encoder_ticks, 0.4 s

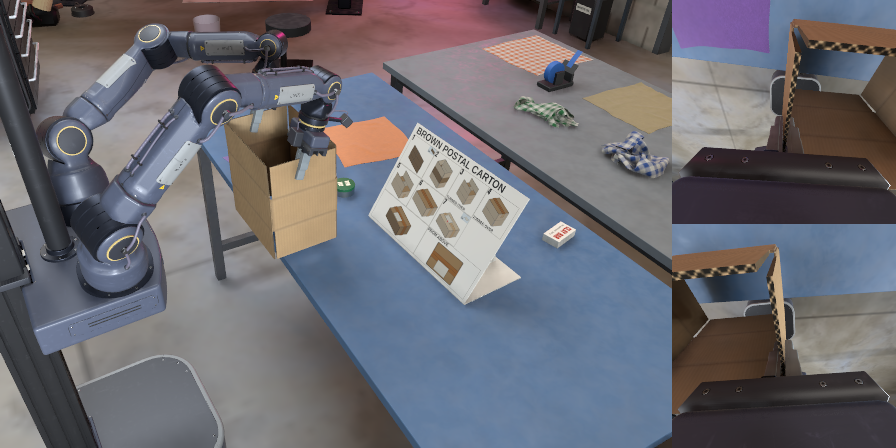R joints -12 44 -1 65 -15 92 17, 513 -153 273, -30 0 -95, -1 -100 1, 3. L joints 11 60 61 62 127 -109 -138, 516 110 274, -31 1 -95, -1 -100 0, 3. Torso joints 569. Base. Camera -53 -1266 1083, 41 68 -61, 86 -51 1
1917,2550,2039,2790,1878,3096,2242,3,2170,2734,2736,2751,3491,813,481,3,569,0,0,2048

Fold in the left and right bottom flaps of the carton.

1917,2542,2041,2800,1880,3094,2241,4,2174,2728,2741,2764,3495,817,486,4,570,72,-4,2048
